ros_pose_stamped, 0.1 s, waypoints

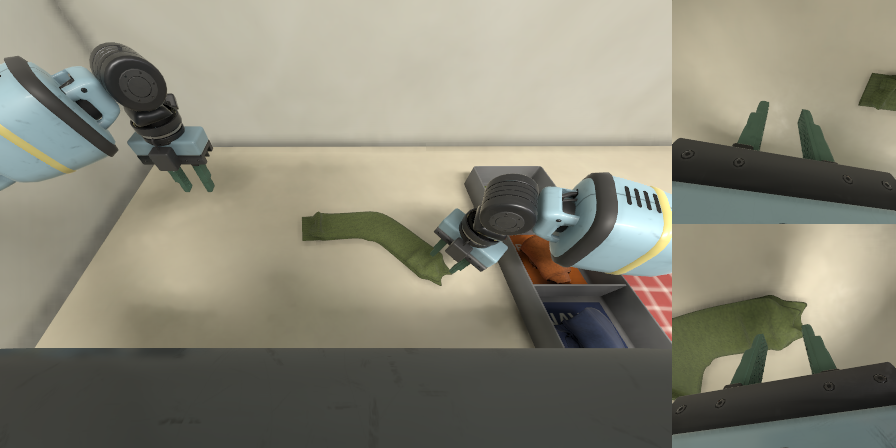R 425 -244 859, 8 8 -99, -74 -66 -11, 42. L 531 287 984, 1 0 -100, 1 -100 0, 36. Base. Head 0 54. Camera 166 0 1347, 59 0 -81, 0 -100 0
right_pose: {position: {x: 0.4246, y: -0.2437, z: 0.8588}, orientation: {x: -0.911, y: 0.408, z: -0.022, w: 0.052}}
right_gripper: {position: 0.0423}
left_pose: {position: {x: 0.5313, y: 0.2872, z: 0.9835}, orientation: {x: -1.000, y: -0.004, z: -0.004, w: 0.002}}
left_gripper: {position: 0.0362}
base: {forward: 0.0000, left: 0.0000, turn_left: 0.000}
head: {pan: 0.001, tilt: 0.940}

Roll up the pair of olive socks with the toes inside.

right_pose: {position: {x: 0.4236, y: -0.2438, z: 0.8538}, orientation: {x: -0.911, y: 0.408, z: -0.018, w: 0.053}}
left_pose: {position: {x: 0.5312, y: 0.2871, z: 0.9833}, orientation: {x: -1.000, y: -0.004, z: -0.004, w: 0.002}}
base: {forward: 0.0001, left: 0.0004, turn_left: 0.000}
head: {pan: 0.001, tilt: 0.928}
